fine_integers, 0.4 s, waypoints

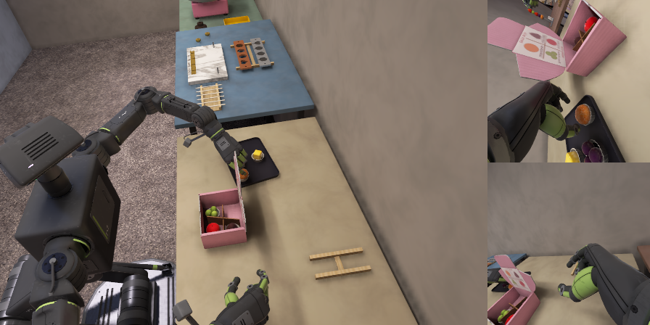R 493 -343 218, 13 86 -49, 97 0 26, 24, tips 15 20 124, 15 74 125, 6 44 74, -10 40 66, -21 39 59. L 538 160 64, 47 1 -88, -21 97 -9, 32, tips 15 -14 125, 15 -79 125, 6 -43 74, -10 -40 66, -21 -39 59. Base. Camera 481 -704 923, 6 72 -69, 98 -16 -8
49254,-34329,21783,-15196,-17586,-11580,2401,1495,1969,12421,1545,7385,12482,633,4354,7406,-1003,4038,6601,-2103,3938,5922,53755,16009,6402,-3063,26390,-587,3166,1470,-1449,12457,1510,-7881,12535,619,-4349,7429,-969,-4035,6587,-2149,-3907,5927,0,0,0

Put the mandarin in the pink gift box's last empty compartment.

49243,-34318,21787,-15194,-17585,-11582,2436,1435,1971,12426,1545,7391,12480,632,4355,7417,-1010,4060,6598,-2069,3942,5970,53666,16290,2380,-3065,26394,-583,3702,1471,-1059,12457,1510,-8267,12535,621,-4351,7440,-977,-4062,6524,-2084,-3894,5872,-3,-7,-1
